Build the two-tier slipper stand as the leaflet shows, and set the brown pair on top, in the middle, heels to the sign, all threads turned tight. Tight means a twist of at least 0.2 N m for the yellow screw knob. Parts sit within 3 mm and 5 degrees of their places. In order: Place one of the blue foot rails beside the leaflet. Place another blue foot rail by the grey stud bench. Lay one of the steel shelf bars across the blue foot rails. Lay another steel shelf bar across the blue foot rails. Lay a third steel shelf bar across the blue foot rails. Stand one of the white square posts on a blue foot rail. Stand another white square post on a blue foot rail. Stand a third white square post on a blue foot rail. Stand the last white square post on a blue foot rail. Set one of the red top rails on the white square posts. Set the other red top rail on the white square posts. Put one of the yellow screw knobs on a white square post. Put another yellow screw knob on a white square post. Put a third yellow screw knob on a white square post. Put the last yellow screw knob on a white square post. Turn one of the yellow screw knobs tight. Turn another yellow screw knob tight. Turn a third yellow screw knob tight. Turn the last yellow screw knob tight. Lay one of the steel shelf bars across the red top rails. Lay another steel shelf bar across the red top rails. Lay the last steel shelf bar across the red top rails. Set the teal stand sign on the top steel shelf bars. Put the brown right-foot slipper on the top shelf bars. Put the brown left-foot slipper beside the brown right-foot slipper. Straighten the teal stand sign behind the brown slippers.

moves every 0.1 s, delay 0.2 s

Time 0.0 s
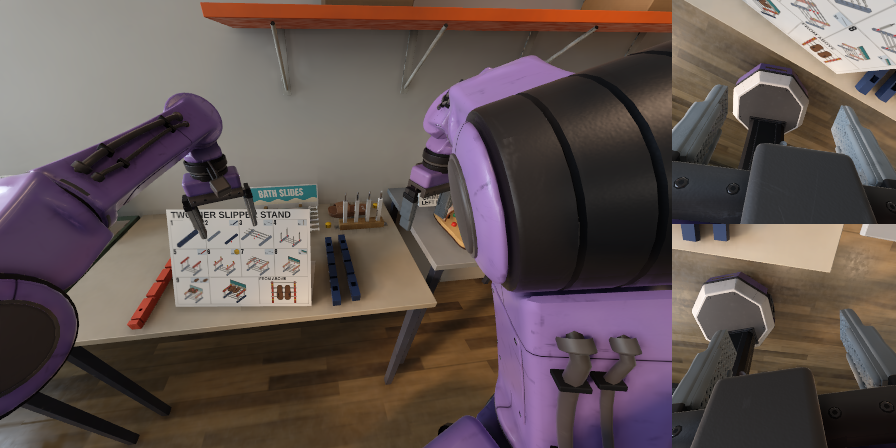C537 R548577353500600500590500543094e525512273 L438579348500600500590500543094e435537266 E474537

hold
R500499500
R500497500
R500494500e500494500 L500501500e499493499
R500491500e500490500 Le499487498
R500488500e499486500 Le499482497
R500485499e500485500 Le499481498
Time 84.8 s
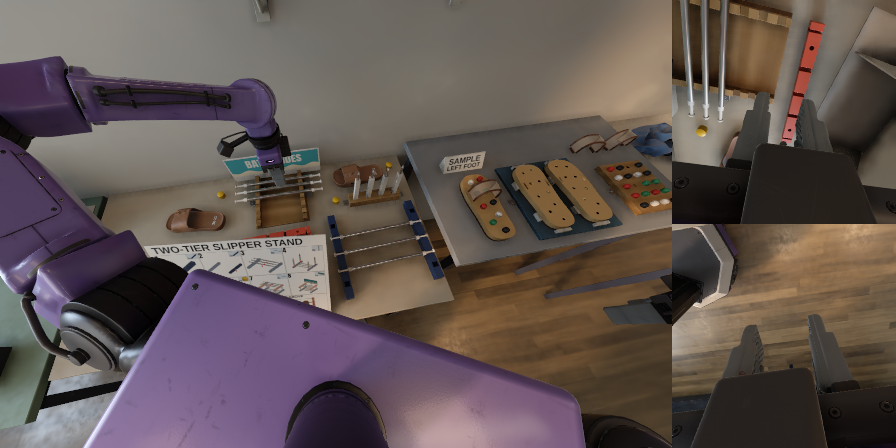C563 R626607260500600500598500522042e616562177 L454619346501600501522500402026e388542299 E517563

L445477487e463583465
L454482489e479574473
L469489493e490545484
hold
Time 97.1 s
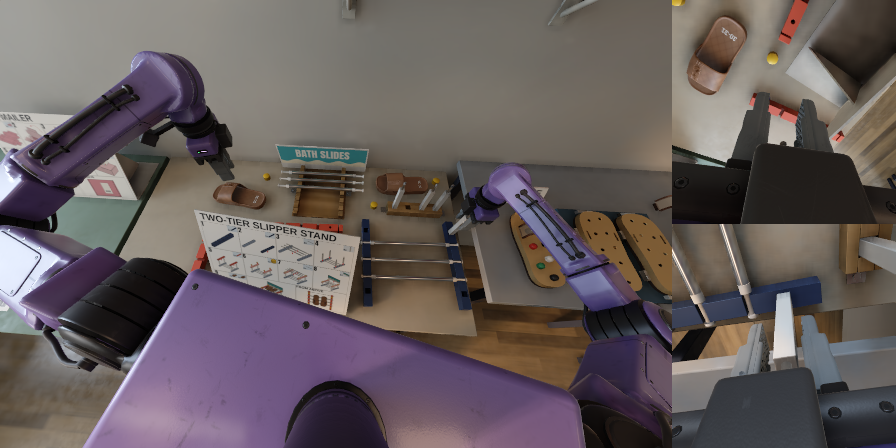C563 R599662332500600500503500600031e617600250 L431609341500600500522500402026e373573284 E517563

R500487501
R500475500
R501459500e507484500
R500447500e507481502
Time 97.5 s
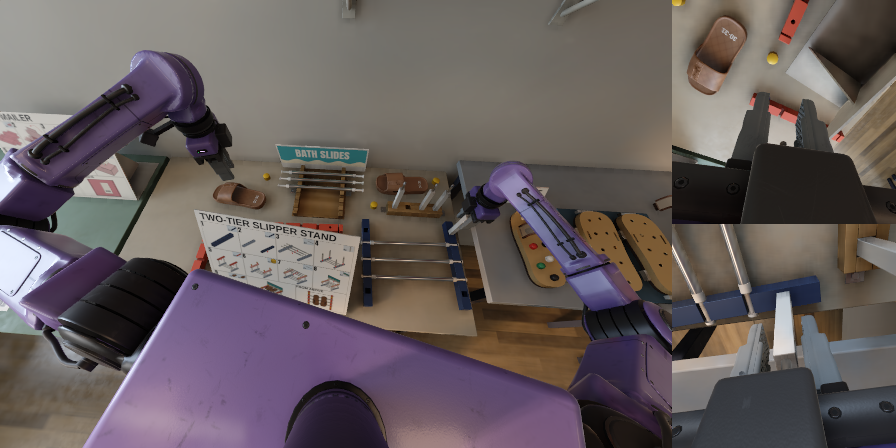C563 R600658332500600500503500600031e618598250 L431609341500600500522500402026e373573284 E517563

R498438502e506477506
R494436506e503475512
R484443517500501500500e495477523
R474455529e484482536
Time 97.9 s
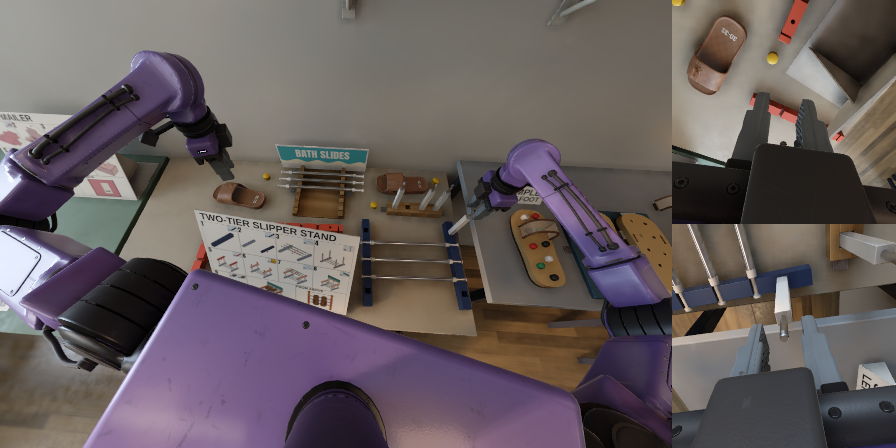C563 R599639333500600500503500600031e620591252 L431609341500600500522500402026e373573284 E517563

R465474540e473489545
R460492546500502500503e465495548
R459512547e459503546
R462525543e458509539
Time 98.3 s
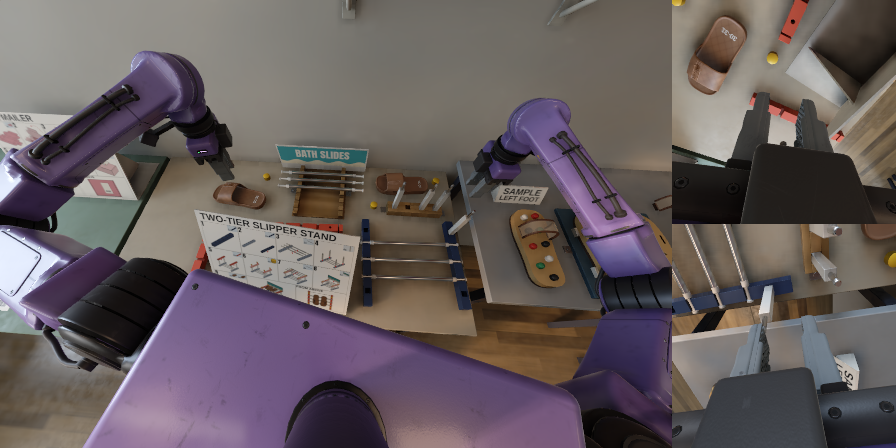C563 R589627345500600500505500600034e612586266 L431609341500600500522500402026e373573284 E517563

R472535531500501499500e465513526
R483537518e477514513
R493528508
R498516503
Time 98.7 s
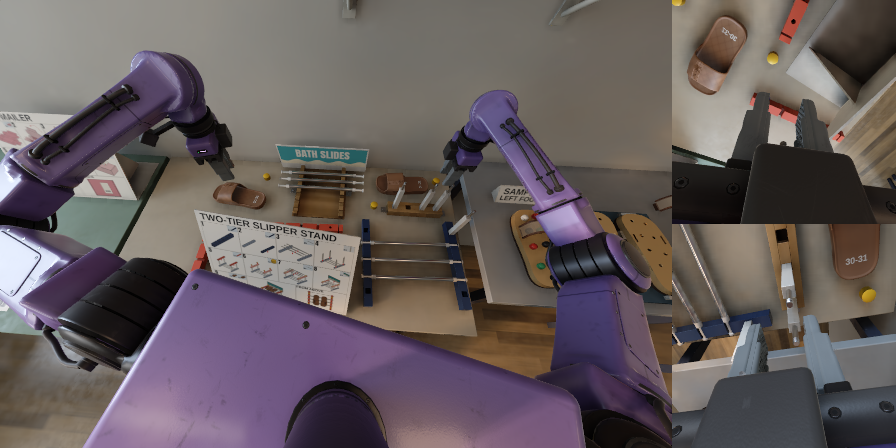C563 R578637357500600499506501600034e600589276 L431609341500600500522500402026e373573283 E517563

hold
hold
hold
hold
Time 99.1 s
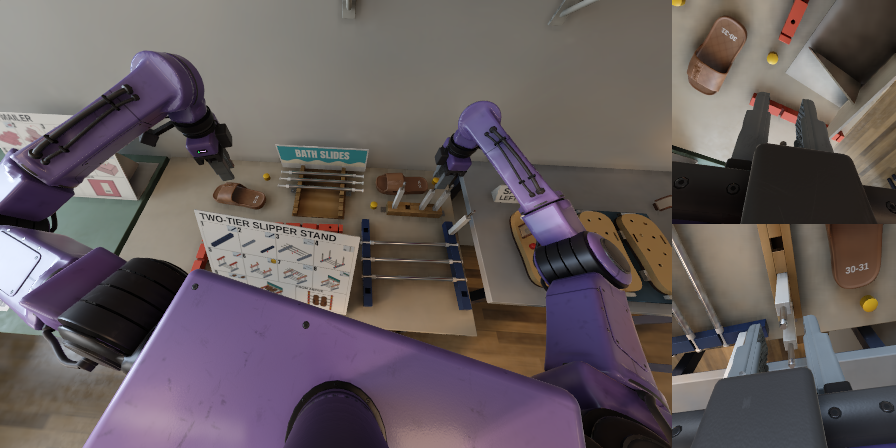C563 R577641358501600500506500600034e599591277 L431609341500600500522500402026e372573284 E517563

R500514499
R500529499
R500543499e493519497
R500547500e491520497
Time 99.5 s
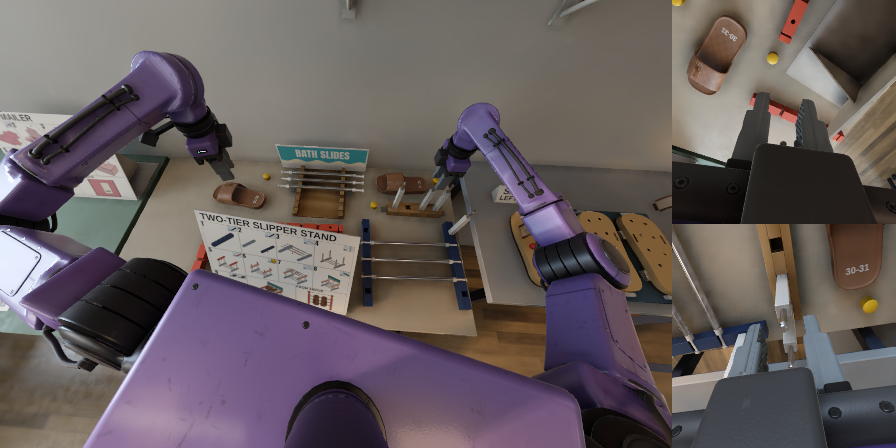C563 R578645358501600500506500600034e599592277 L431609341500600500522500402026e373573284 E517563

R500544500e491518497
R500535500e493513498
R500522500
hold
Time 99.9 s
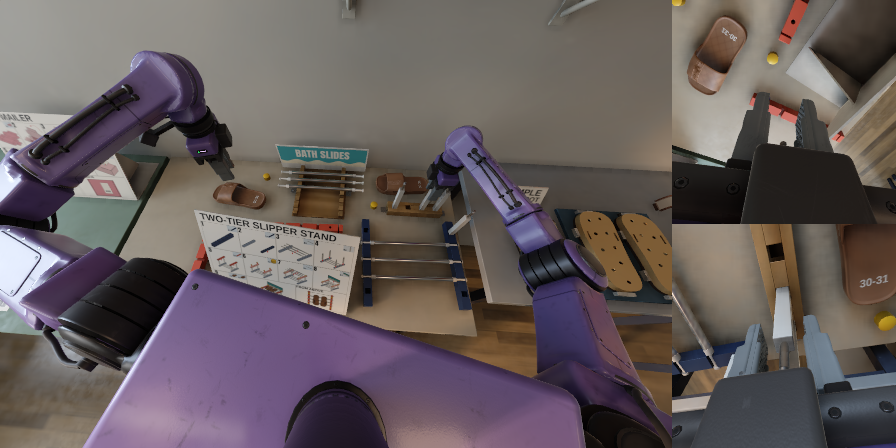C563 R577660357500600500506500600034e595598276 L431609341500600500522500402026e373573283 E517563

hold
hold
hold
R500500500500500501466
hold
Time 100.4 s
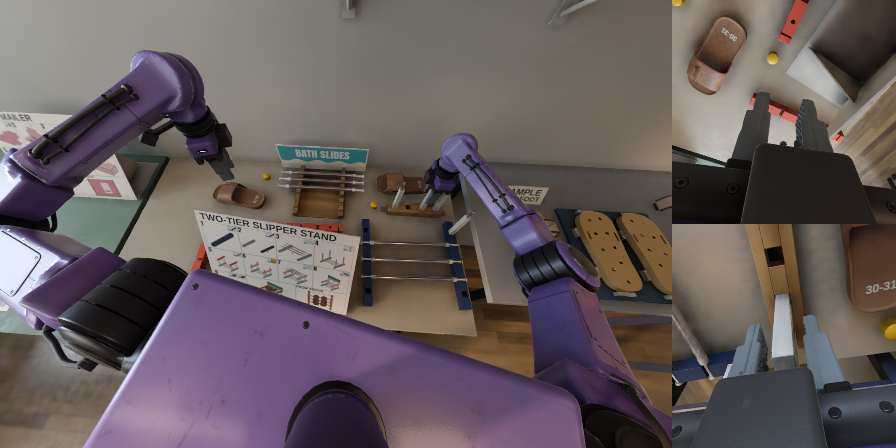C563 R577662358501600500506500600034e595599276 L431609341500600500522500402026e373573284 E517563

hold
hold
R500494499
R500483499
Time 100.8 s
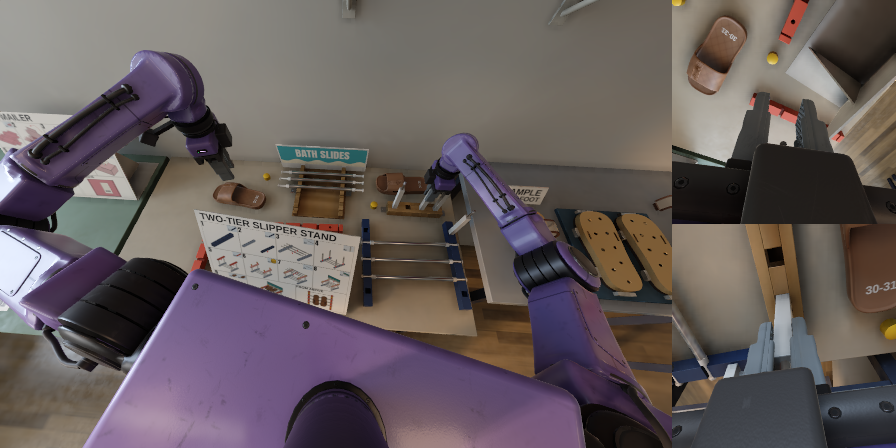C563 R577662358500600500506500600015e595599276 L431609341500600500522500402026e373573284 E517563

R495469498
R485458494e509488499
R470457487e508490499
R456464481500499500500e505494499
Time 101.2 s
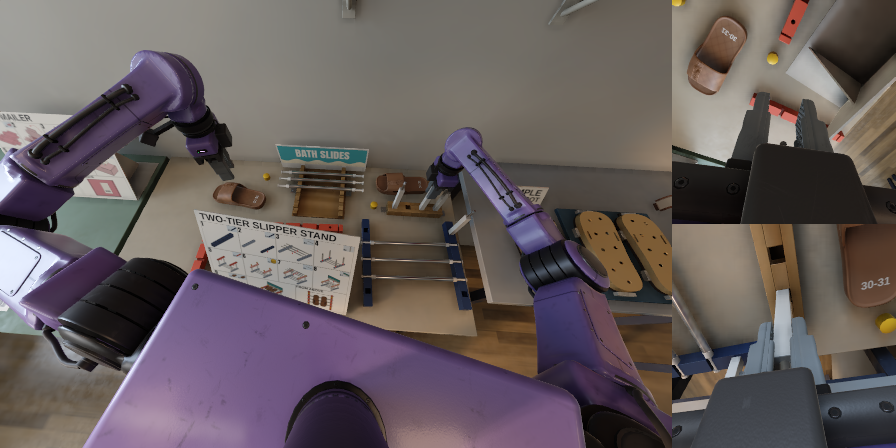C563 R576654357500600500506500600015e597596275 L431609341500600500522500402026e372573283 E517563

R445474476e501496501
R438483473e496497504
R436489472499499500500e492499506
R435495472e487500509
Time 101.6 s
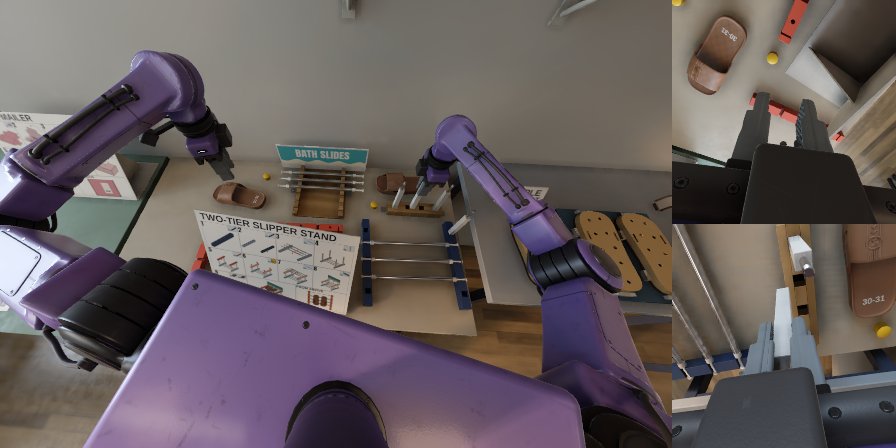C563 R559643350500600501506499600015e599595276 L431609341500600500522500402026e373573284 E517563

R435500472499499500500e483502510
R435506472500499500500e479505511
R443513475e479508509
R455520480500499500500e481512505
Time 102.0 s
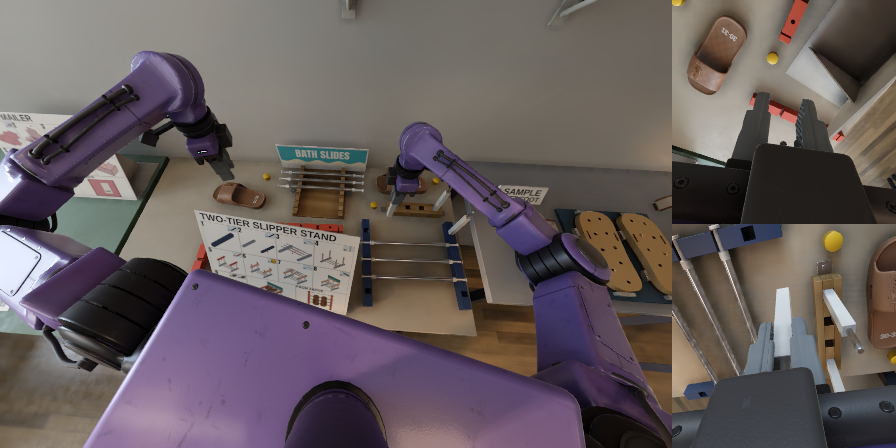C563 R537643340501600500505500600015e593595279 L431609341500600500522500402026e373573284 E517563

R471520487
R485514493
R495506498
hold
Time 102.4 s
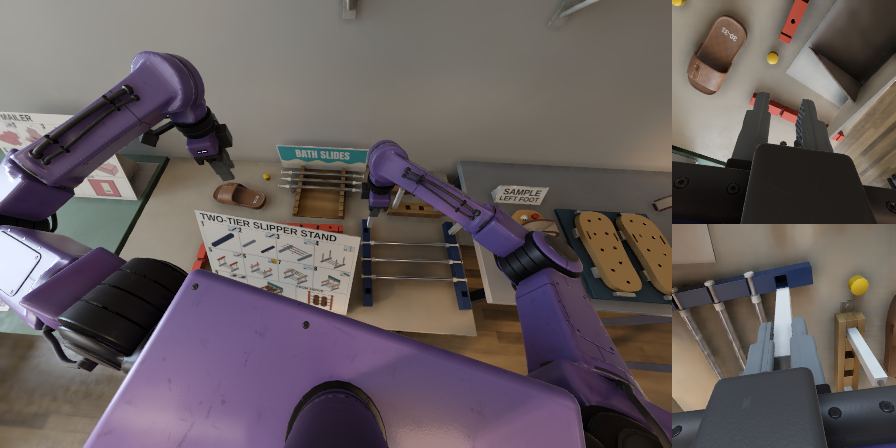C563 R525649335501600500504500600015e588599280 L431610341500600500522500402026e373573284 E517563

hold
hold
R500510500500499501500
R500519500
R500523499e498514494
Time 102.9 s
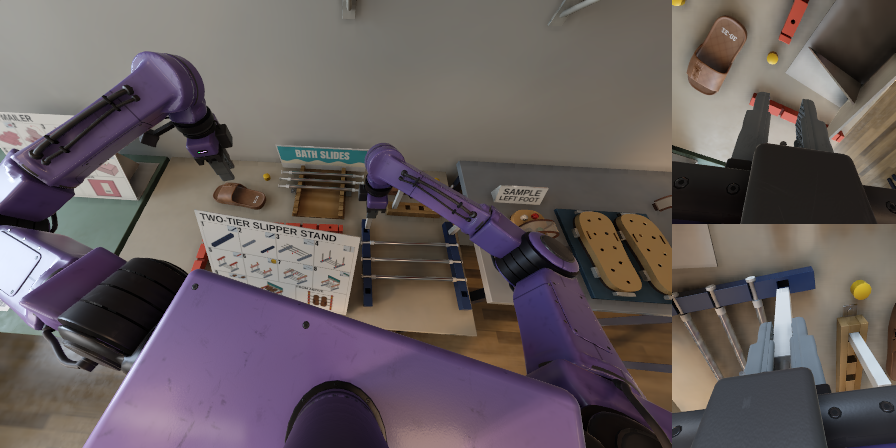C563 R524650335500600500504500600015e588599280 L431610341500600500522500402026e373573284 E517563

R500518500
R500511500
hold
hold
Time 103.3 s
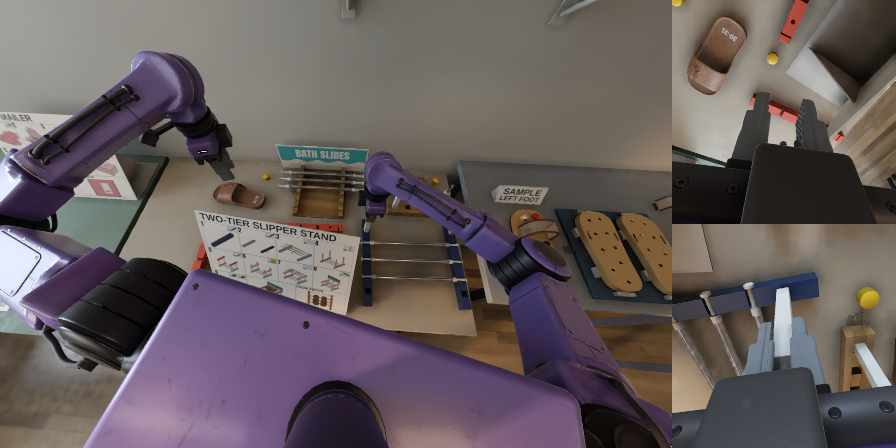C563 R524657335500600500503500600015e587603279 L431609341500600500522500402026e373573284 E517563

hold
R501504499
R500508500
R500511500
R500510500
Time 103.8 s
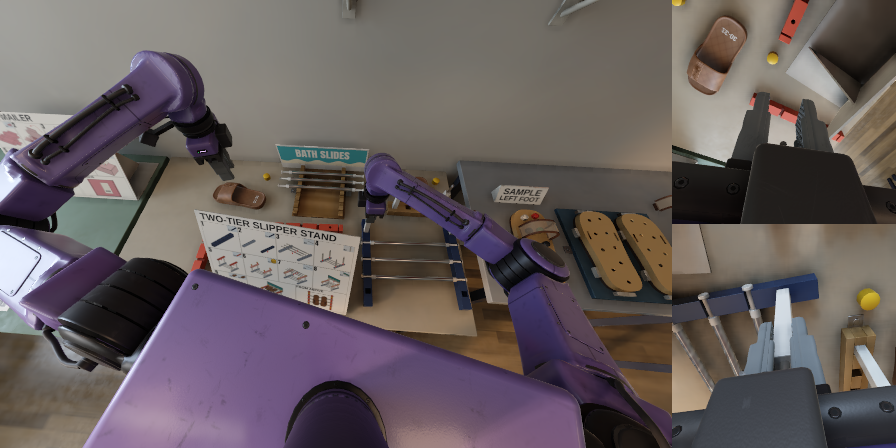C563 R524658335500600500503500600015e587603278 L431609341500600500522500402026e373573284 E517563

R500507500
hold
hold
hold
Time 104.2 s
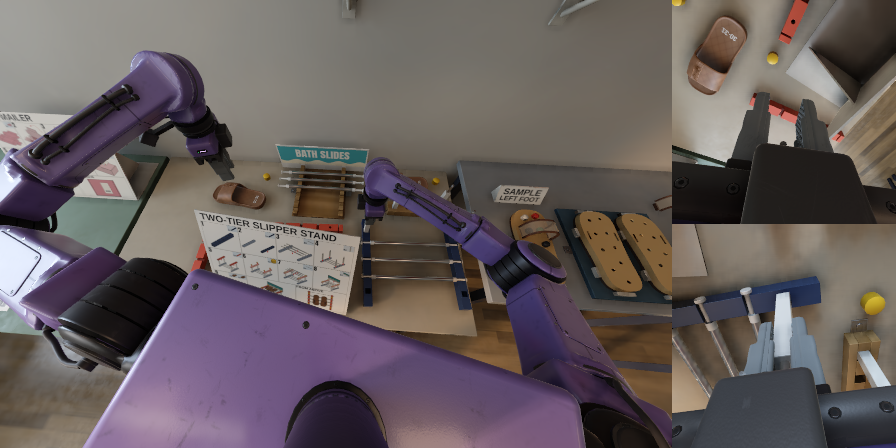C563 R524661335500600500503500600015e586604278 L431609341500600500522500402026e373573284 E517563

hold
R501501500500500500516
hold
hold
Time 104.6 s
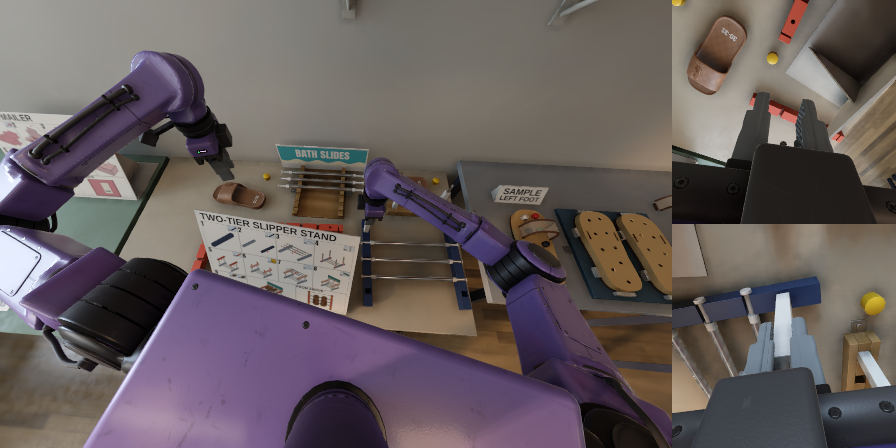C563 R524661335500600500503500600031e586604278 L431609341500600500522500402026e373573284 E517563

hold
R500493500
R500483500e502495502
R500468500e505488504
R500455500e506481507
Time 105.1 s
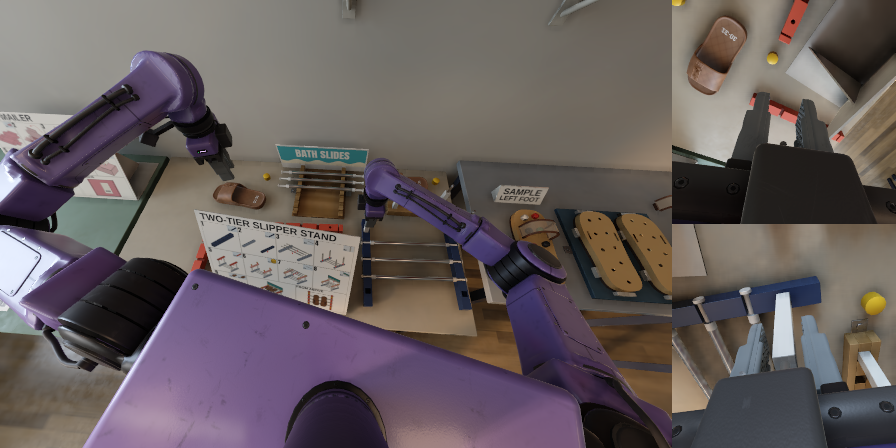C563 R524660335500600500503500600031e587603278 L431609341500600500522500402026e373573284 E517563

R503447502e508473509
R508443506e508468510
R518449515500501500500e508470508
R530460526e507476505
